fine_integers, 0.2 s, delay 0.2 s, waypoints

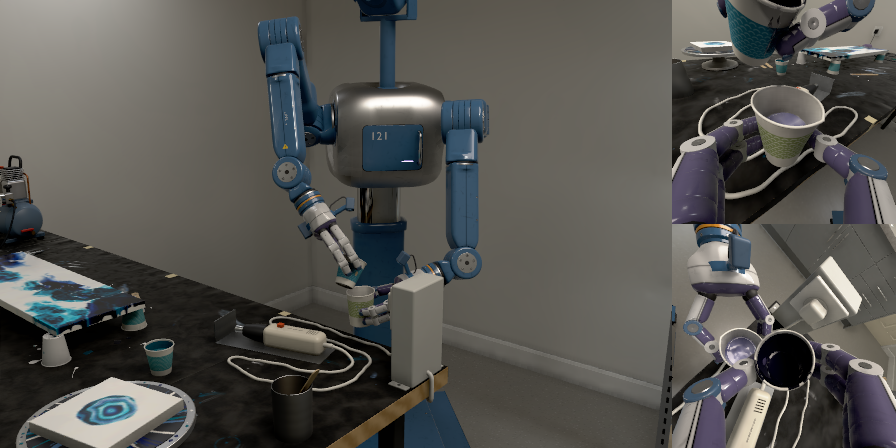R 603 -150 177, 47 48 -74, 86 -7 50, 40, tips 0 -28 145, 12 28 146, -12 28 146. L 575 -120 77, 17 -92 -34, -98 -18 0, 45, tips 0 31 146, 12 -32 146, -12 -30 147. Camera 1845 -261 586, -97 6 -25, 7 100 -1
60339,-15042,17655,19871,21278,11225,3967,0,-2848,14539,1152,2820,14631,-1152,2838,14616,57482,-12043,7696,16189,-13464,11279,4531,0,3139,14556,1151,-3239,14641,-1152,-2965,14660

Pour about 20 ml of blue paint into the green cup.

60212,-14832,17655,18877,21102,10875,2502,0,-2335,14393,1152,2648,14613,-1151,2484,14546,57504,-11986,7712,16268,-13389,11348,3110,0,2620,14469,1152,-2798,14568,-1152,-2613,14600
